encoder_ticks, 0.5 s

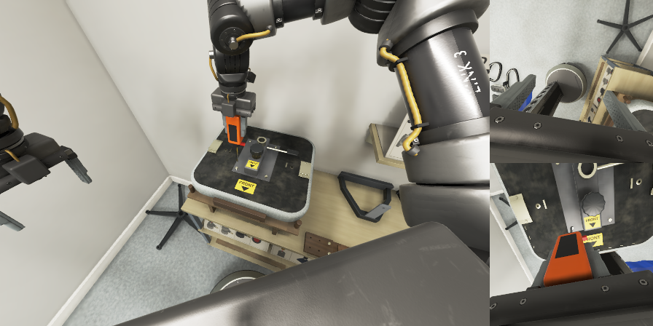R joints 125 10 -115 94 -69 34 26, 527 -97 425, -1 0 -100, -56 -83 0, 42. L joints 146 37 -129 130 -72 38 -135, 378 314 452, -11 12 -99, 81 -56 -16, 110. Torso joints 810. Base. Head -15 50. Camera 125 -19 751, 62 -17 -77, -26 -97 0
3470,2160,734,3116,1264,2431,2346,42,3713,2470,577,3526,1231,2479,512,110,810,0,0,2048,1878,2616

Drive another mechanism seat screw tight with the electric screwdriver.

3461,2160,748,3140,1267,2418,2380,32,3714,2470,578,3526,1231,2479,513,110,810,0,0,2048,1877,2617
